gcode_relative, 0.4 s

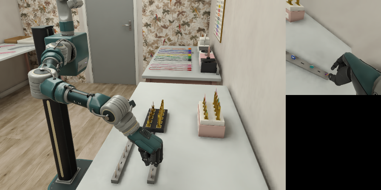R 594 -592 72, 3 0 -100, 100 -10 3, 4, tips 15 33 124, 16 61 126, 7 43 74, -10 40 66, -21 39 59. Base. Camera 685 -1215 579, -17 91 -39, 98 17 -2

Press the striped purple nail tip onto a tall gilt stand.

G91 G1 X0.2 Y-4.3 Z-6.9 A0.0 B0.0 C0.0 S4.3
